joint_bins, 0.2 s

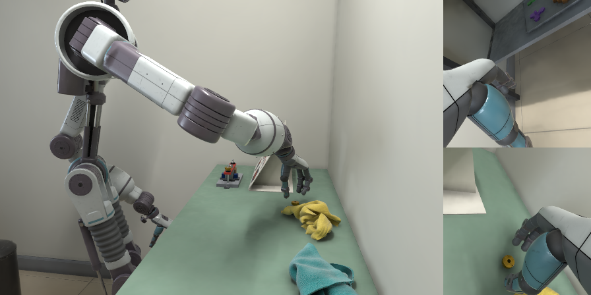R joints 64 46 -82 96 42 -43 38, 697 -152 841, 1 1 -100, 91 42 1, 58, tips 21 19 153, 34 97 154, 9 97 154. L joints -25 13 -5 88 -19 -23 26, 217 303 445, -6 16 -99, -100 -1 6, 119, tips 22 14 152, 30 -130 154, 6 -130 154. Torso joints 564. Camera 182 -1447 1281, 17 97 -20, 98 -18 0

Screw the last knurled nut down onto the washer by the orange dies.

125 125 129 124 122 129 131 104 128 134 128 128 124 128 128 124 128 128 128 128 128 128 128 128 255 128 128 128 128 128 128 128 128 128 128
